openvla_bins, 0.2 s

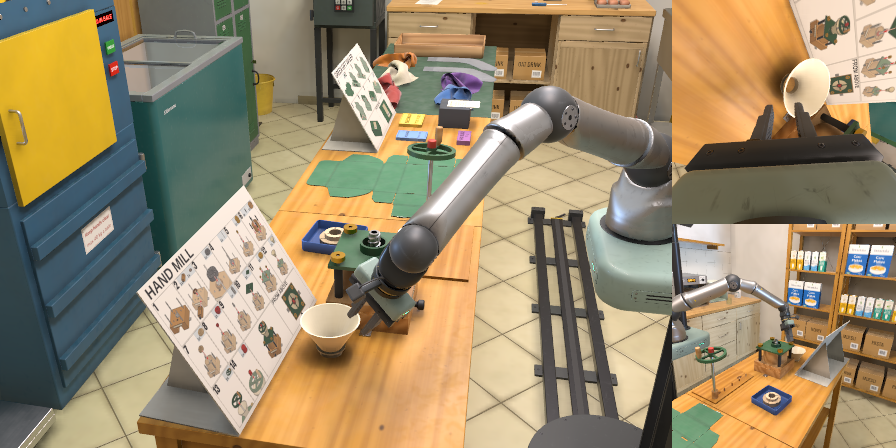R 46 175 1268, -35 61 71, -62 -72 31, 30. Base. Camera 851, -2 -89 -46

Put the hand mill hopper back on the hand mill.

123 135 136 128 128 128 69 128 128 128
